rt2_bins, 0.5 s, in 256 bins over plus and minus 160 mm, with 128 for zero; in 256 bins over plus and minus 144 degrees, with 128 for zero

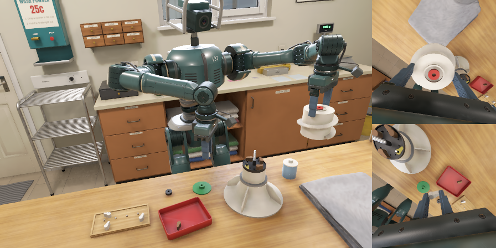R 510 -152 1070, -1 -1 -100, 77 -64 0, 25. L 562 245 1170, 0 1 -100, 37 -93 -1, 93. Base. Camera 1155 -410 1508, -87 26 -43, 32 95 -7

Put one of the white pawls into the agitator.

0 143 217 139 128 128 139 203 128 128 128 128 128 128 59 128 128 128
